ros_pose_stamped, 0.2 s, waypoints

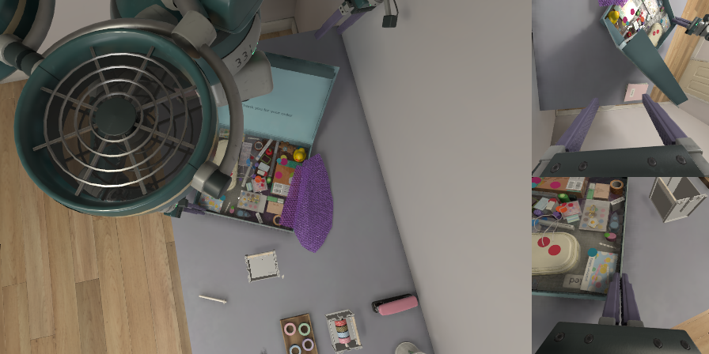R 129 -331 56, 54 20 -82, 34 -94 0, 3. L 218 265 407, -37 -31 -88, -37 -82 44, 80. Camera 356 -269 1111, -10 15 -98, 84 54 0
right_pose: {position: {x: 0.1287, y: -0.3308, z: 0.0557}, orientation: {x: -0.939, y: -0.166, z: -0.297, w: 0.052}}
right_gripper: {position: 0.0026}
left_pose: {position: {x: 0.2184, y: 0.2648, z: 0.4070}, orientation: {x: 0.942, y: -0.225, z: -0.150, w: 0.198}}
left_gripper: {position: 0.0800}

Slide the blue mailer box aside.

right_pose: {position: {x: 0.1257, y: -0.3295, z: 0.0567}, orientation: {x: -0.939, y: -0.166, z: -0.296, w: 0.052}}
right_gripper: {position: 0.0046}
left_pose: {position: {x: 0.2180, y: 0.2649, z: 0.4069}, orientation: {x: 0.943, y: -0.227, z: -0.145, w: 0.196}}
